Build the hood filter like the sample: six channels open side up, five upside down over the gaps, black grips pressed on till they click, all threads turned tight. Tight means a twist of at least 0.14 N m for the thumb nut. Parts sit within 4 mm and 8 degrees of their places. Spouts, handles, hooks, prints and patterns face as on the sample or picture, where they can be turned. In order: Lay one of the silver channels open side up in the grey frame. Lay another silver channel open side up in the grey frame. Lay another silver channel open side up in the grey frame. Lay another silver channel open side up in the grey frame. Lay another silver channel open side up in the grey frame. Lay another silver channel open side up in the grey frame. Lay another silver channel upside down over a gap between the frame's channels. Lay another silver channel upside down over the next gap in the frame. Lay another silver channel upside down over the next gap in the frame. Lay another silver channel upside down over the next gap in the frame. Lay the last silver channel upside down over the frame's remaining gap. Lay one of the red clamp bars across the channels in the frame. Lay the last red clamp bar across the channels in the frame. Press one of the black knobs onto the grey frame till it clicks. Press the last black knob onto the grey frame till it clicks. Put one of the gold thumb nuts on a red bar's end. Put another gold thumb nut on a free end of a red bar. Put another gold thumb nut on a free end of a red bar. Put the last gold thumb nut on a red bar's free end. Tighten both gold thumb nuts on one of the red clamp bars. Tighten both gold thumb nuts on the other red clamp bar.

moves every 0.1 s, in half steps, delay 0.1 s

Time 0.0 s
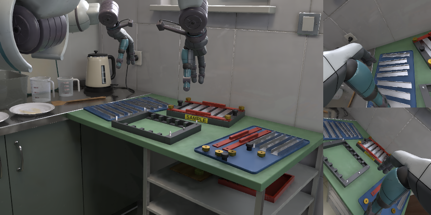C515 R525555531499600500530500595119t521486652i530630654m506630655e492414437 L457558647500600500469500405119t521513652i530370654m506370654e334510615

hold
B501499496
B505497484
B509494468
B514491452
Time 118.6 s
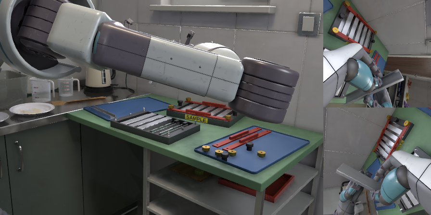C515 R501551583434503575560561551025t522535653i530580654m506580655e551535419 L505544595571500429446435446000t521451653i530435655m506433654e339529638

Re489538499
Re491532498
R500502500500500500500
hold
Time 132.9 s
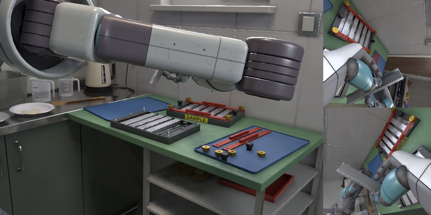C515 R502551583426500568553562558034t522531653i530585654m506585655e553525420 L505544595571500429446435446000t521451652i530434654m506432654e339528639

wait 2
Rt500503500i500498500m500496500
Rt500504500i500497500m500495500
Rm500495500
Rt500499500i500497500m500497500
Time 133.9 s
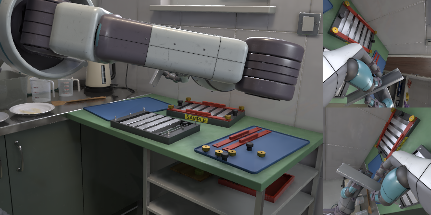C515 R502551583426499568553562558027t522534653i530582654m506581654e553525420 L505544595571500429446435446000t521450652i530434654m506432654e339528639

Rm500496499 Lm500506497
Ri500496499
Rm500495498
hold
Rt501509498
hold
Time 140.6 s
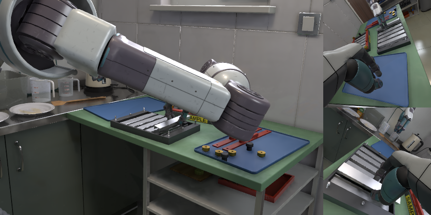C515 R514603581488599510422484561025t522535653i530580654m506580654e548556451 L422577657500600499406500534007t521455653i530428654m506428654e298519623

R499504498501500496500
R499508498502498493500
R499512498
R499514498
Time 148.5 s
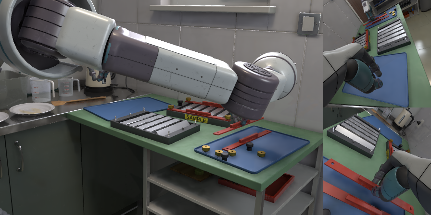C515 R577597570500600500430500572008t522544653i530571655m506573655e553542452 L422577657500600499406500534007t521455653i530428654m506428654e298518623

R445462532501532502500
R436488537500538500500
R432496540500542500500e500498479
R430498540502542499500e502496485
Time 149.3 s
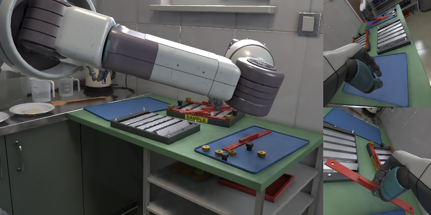C515 R553588583500600499472501596008t522544653i530571655m506573655e554540448 L422577657500600499406500534007t521455653i530428654m506428654e298519623

R432498540500540500500
R431498542500542500500
R431500542500542500500
R430500540502540499500e493512548
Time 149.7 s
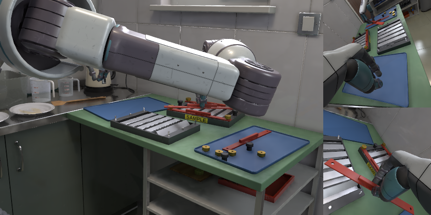C515 R539588591500600499500501600008t522544653i530571655m506573655e553541453 L422577657500600499406500534007t521455653i530428654m506428654e298519623

R430500540502540499500e491512557
R430498540500540500500
R430500540500540500500
R430500540499540498500
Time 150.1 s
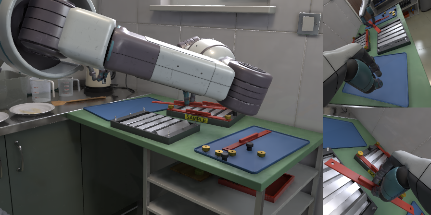C515 R525588599499600500528500596008t522544653i530571655m506573655e551544464 L422577657500600499406500534007t521455653i530428654m506428654e298518623

R430502540499540498500
R436512537500538500500e471520581
R447530532500532500500
R464542520498522499500
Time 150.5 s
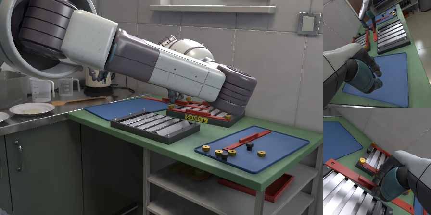C515 R512588607499600500553500585008t522544653i530571655m506573655e546549480 L422577657500600499406500534007t521455653i530428654m506428654e298518623

R482544509
R496530501
hold
R501502498502500499500
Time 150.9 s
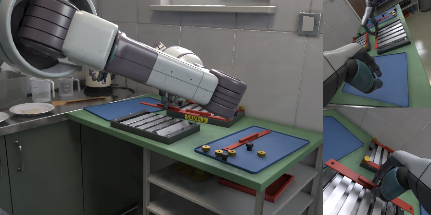C515 R507596610500600499561501579008t522544653i530571655m506573655e542554485 L422578657500600499406500534007t521455653i530428654m506428654e298518623

R500498500
hold
R500498500 L501500498t500498500i500501500m500502500
R500486500 L518500484501502502500t500494500i500504500m500505500
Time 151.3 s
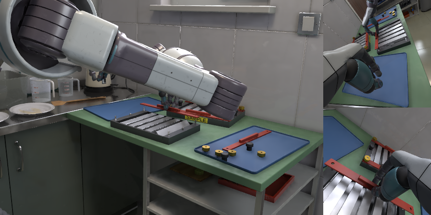C515 R507597610500600500561500579008t522544653i530571655m506573655e542554485 L422577657500600499406500534007t521455653i530428654m506428654e298518623

R502472499 L540500466501504502500
R509466493 L565500442500508500500t500495500i500504500m500505500
R522472483e516480483 L580500428500508500500i500504500
R547484462e524480452 L589500419500510500500t500498499i499500500m500501500
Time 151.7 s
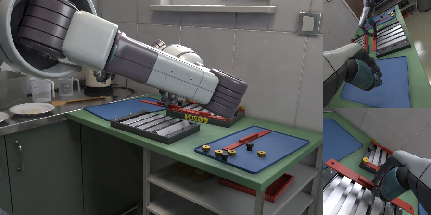C515 R508593610500600500561500579008t522544653i530571655m506573655e543553485 L429577651499600500407499536000t521450654i530432654m506433655e302520625

R573492442e528482424 L591498418500510500500t500493498i499503499m500502499
R590498427e529484403 L591498418500510500500t501487496i499507497m500504498
R591500425e526484399 L591500416500508500500t502482494i500511496m500506498
R592498427e522482400 L589500419499508498500t501490497i500507498m500503499
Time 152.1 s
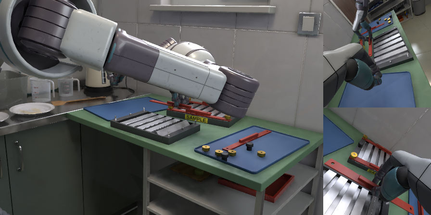C515 R520591600500600500561500579008t522544653i530571655m506573655e548549472 L447577635498600500410499543000t521447653i529433654m506436654e315526631

R592498427e516480402 L588500421499508498500t501498499i500502499m500499500
R592500427t502518494m500491496e512480403 L588500421499510498500t500500499i500501499
R592498427e509478406 L590498421500510500500t500500499
R592500427e506476409 L589500419500510500500t500499499i500502500
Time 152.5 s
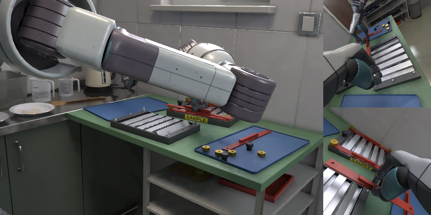C515 R539591585500600500561500579008t522544653i530571655m506573655e552545452 L465577619499600500412499548000t521447653i530432654m506436654e333531636

R588498428e502476416 L590500421499508498500i500502500m500501500
R575496440e499478430 L588504421499508498500
R555498453e498484449 L586514420500508500500
R531498477 L585530424502510499500
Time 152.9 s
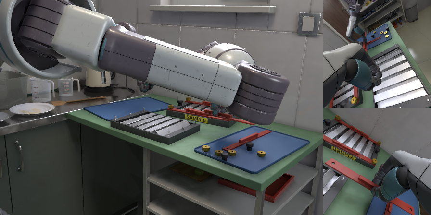C515 R556591571500600500561500579008t522544653i530571655m506572655e553541435 L483578603499600500415499553000t521448652i530433655m506436654e354536639

R510500493 L581546427499510498500t501497499
L578556430499508498500t501497500i500502499e589534485
L575558433499506498500e586532482
L570560439501506498500e581532477
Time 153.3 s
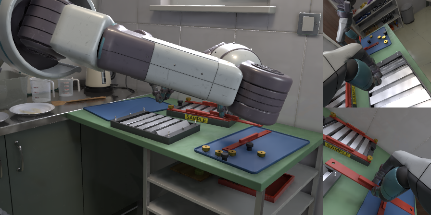C515 R560591568500600500561500579008t522544653i530571655m506572655e552540431 L500586588498600500419499559000t521448652i530433655m506436654e374542637

L560562446499506498500e568536475
L536554465
L513542488
L500524500
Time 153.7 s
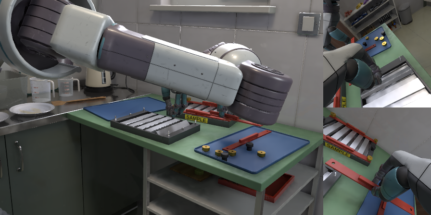C515 R560591568500600500561500579008t522544653i530571655m506572655e552540431 L512598578498600500421499562000t521447653i530432654m506436654e388548633

hold
hold
hold
hold
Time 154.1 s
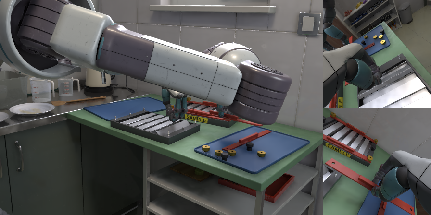C515 R560591568500600500561500579008t522544653i530571655m506572655e552540431 L512601578499600500421500562000t521447653i530432654m506436654e388550632

L500516500502502499500
L500528500
L499530498501502502500
L498518501
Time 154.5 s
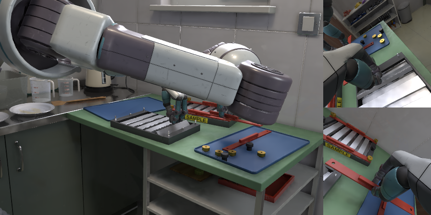C515 R560591568500600500561500579008t522544653i530571655m506572655e552540431 L512603578499600501422499562000t521447653i530432654m506436654e388551632

L495510504
L490508507
L490508507t501492497i499506498m500502499
L490508507t501494499i499504499m500501500
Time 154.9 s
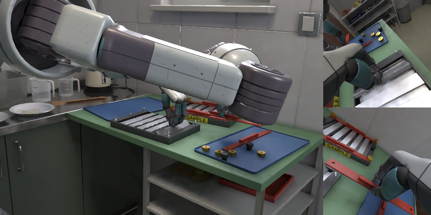C515 R560591568500600500561500579008t522544653i530571655m506572655e552540431 L511606578499600501422499563000t521447653i530432654m506436654e386552632

L493504506t501494498i499505498
L495502505t501494498m501501499
L497494503t501495498i500505498
L499480502t502492497i500506498m500502499
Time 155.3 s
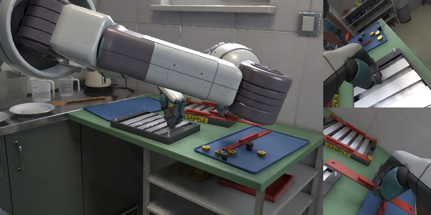C515 R560591568500600500561500579008t522544653i530571655m506572655e552540431 L510607579499600500422499563000t521446653i529433654m506436654e385553632

L500458500t502491497i500507498
L500446500t502490497i500508498m500503499e505470511
L500462500t501497499i500504499m500501500
L500484500t501500499i500501499m500499500
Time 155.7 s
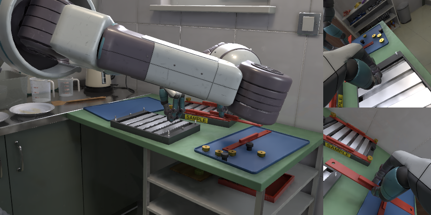C515 R560591568500600500561500579008t522544653i530571655m506572655e552540431 L510600580499600500422499563000t521446653i530433655m506437654e385549633

Lt500500499i500501499
L500500500
Lt500498500
R499496498 L500490500t501500500i500499500m500498500
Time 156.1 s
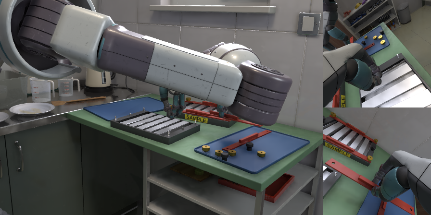C515 R560591568500600500561500579008t522544653i530571655m506572655e552540431 L510598580499600500422499563000t521448652i530433654m506436654e386548634

R500492500 L500470500t500509501i500492501m500490501
R498488501 L490446509t500519501i500484501m500486501
R495488504 L475426522500498500500t500521501i500484500m500484500
R488488508 L456420542500494500500m500487500
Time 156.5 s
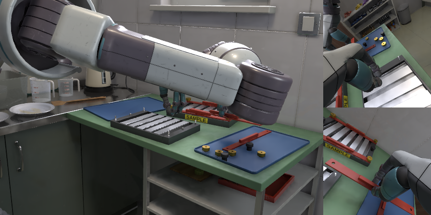C515 R560590568500600500561500579008t522544653i530571655m506572655e553540431 L509593580499600501422499563007t521455653i530426655m506428654e385546634

R480490516 L437428555500492500500e427456522
R466494528 L423450567500492500500e408464520
R451496541 L415474576500492500500e398474514
R439500550 L412496579498492501500m500499500e394486507
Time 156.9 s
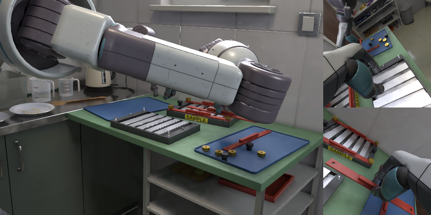C515 R556588571500600500561500579008t522544653i530571655m506572655e553540435 L498578590499600501419499559034t521469654i530415654m506415654e372538638

R434500554 L413500582498490501500e392486501
R431498557 L412498581500490500500e395482496
R431498557 L412500579501490502500e398480493
R430500555 L412500579501490502500e401480488
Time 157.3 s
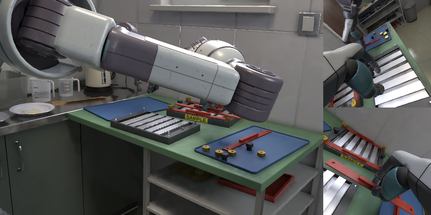C515 R543588582500600500561500579008t522544653i530571655m506572655e553543447 L480577606500600500416500554035t521470654i530415654m505414654e350535639

R432500554 L414500578499492502500e404480485
R431498557 L414500578500492500500e405478481
R431500557 L412502579500490500500e409476478
R431498557 L412500579500490500500e414474476
